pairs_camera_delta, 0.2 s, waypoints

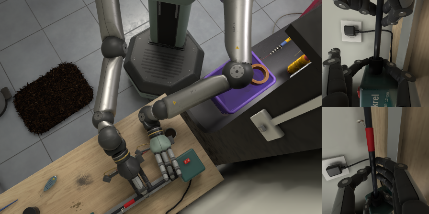R -58 299 896, 48 84 27, -26 -16 95, 8, tips 0 -18 144, 23 8 146, 0 8 146, -23 7 146. L 38 244 907, 36 91 -21, -1 22 97, 27, tips 0 24 144, 23 -86 142, 0 -20 145, -23 -78 145. Camera 1011, 1 -26 -97

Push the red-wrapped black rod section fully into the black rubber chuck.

R: position x=+2 y=-1 z=-1 rotation rx=-0.4 ry=-0.6 rz=-0.3 grip=-8 thumb thumb_x=+0 thumb_y=+27 thumb_z=-14 index index_x=+0 index_y=-13 index_z=-6 middle middle_x=+0 middle_y=-15 middle_z=-7 ring ring_x=+0 ring_y=-17 ring_z=-9 | L: position x=-5 y=+2 z=-1 rotation rx=+0.0 ry=+0.1 rz=+0.1 grip=-15 thumb thumb_x=+0 thumb_y=-29 thumb_z=-13 index index_x=+0 index_y=+0 index_z=+0 middle middle_x=+0 middle_y=+38 middle_z=-20 ring ring_x=+0 ring_y=+0 ring_z=+0
